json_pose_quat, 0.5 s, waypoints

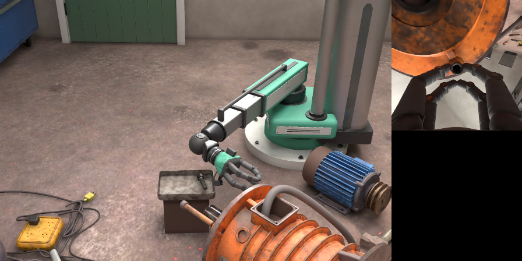R 246 752 310, -73 67 -14, -61 -72 -31, 18, tips 18 -17 146, 18 18 146, -18 7 144, -18 -7 145. Camera 349 1907 1184, 6 -86 -51, -100 -6 -1
{"arm": {"position": [0.246, 0.752, 0.310], "rotation": [0.335, -0.737, 0.160, 0.565], "gripper": 0.018, "thumb": [0.018, -0.017, 0.146], "index": [0.018, 0.018, 0.146], "middle": [-0.018, 0.007, 0.144], "ring": [-0.018, -0.007, 0.145]}}

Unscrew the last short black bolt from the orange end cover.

{"arm": {"position": [0.240, 0.744, 0.302], "rotation": [0.496, -0.757, -0.091, 0.416], "gripper": 0.001, "thumb": [0.018, 0.008, 0.134], "index": [0.018, -0.016, 0.128], "middle": [-0.018, -0.019, 0.127], "ring": [-0.018, 0.020, 0.127]}}
